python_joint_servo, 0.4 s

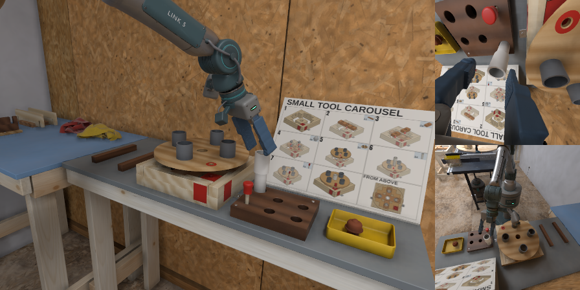R joints 18 36 81 -2 35 3, 732 -240 980, 44 -17 -88, 35 94 -1, 59. Torso joints 101. Camera 102 -562 1182, 79 55 -28, 58 -82 4
arm.servo_j([0.322, 0.626, 1.409, -0.038, 0.615, 0.056])
arm.gripper.move(0.059)
torso.move(0.101)

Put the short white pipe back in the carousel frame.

arm.servo_j([0.324, 0.717, 1.359, -0.040, 0.574, 0.057])
